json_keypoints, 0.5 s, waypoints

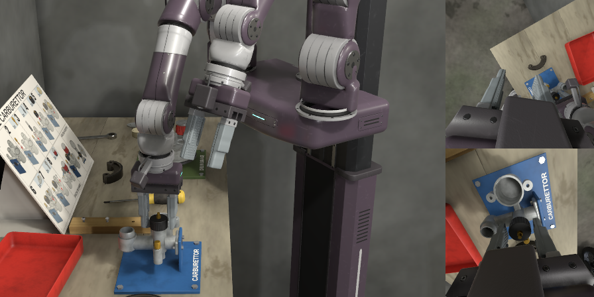R 432 126 935, 0 0 -100, -79 61 -1, 46. L 442 325 1153, 39 14 -91, 34 -94 0, 49. Base. Camera 935 1192 1583, -48 -79 -39, -85 52 0
{"right": {"points": [431.7, 126.3, 1054.6, 458.2, 105.7, 934.8, 406.3, 145.7, 934.4]}, "left": {"points": [394.9, 308.8, 1261.8, 453.7, 292.5, 1152.9, 430.6, 357.6, 1152.6]}, "base": [0.0, 0.0, 0.000]}

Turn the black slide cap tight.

{"right": {"points": [431.2, 124.9, 1053.8, 464.6, 126.7, 934.0, 399.2, 122.3, 933.6]}, "left": {"points": [394.9, 308.2, 1261.8, 453.8, 292.2, 1152.9, 430.6, 357.2, 1152.7]}, "base": [0.2, 0.0, 0.001]}
